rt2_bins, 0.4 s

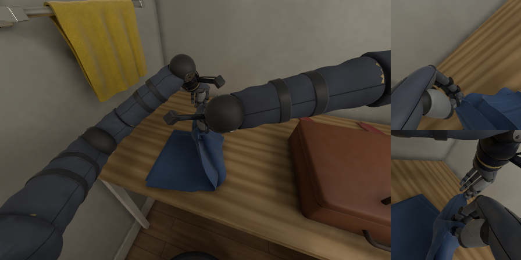R 490 21 960, 18 6 -98, 97 18 19, 0, tips 15 48 121, 22 58 127, 3 55 125, -12 49 122, -28 50 109. L 631 30 958, 4 -1 -100, -94 33 -4, 0, tips 14 -47 121, 22 -54 126, 5 -55 125, -13 -49 122, -28 -51 110. Base. Head 6 43. Camera 133 8 1297, 73 7 -68, 10 -100 0

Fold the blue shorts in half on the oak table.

0 133 150 112 137 126 119 255 128 128 128 128 128 128 128 128 128 128 128 128 128 128 128 133 143 110 128 131 114 255 128 128 128 128 128 128 128 128 128 128 128 128 128 128 128 128 128 128 128 128
